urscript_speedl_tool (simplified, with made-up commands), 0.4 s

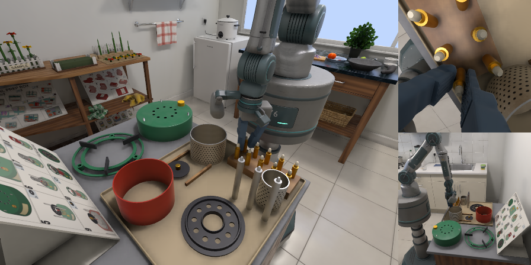R 150 396 516, 0 100 0, -100 0 -5, 14. Base. Camera 454, 1 56 83, 100 -2 0

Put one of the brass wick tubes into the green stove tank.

speedl(in_tool([-0.009, 0.010, -0.183, 0.00, 0.00, 0.00]), a=5)
rq_move(231)
set_base([0.000, 0.000, 0.000])
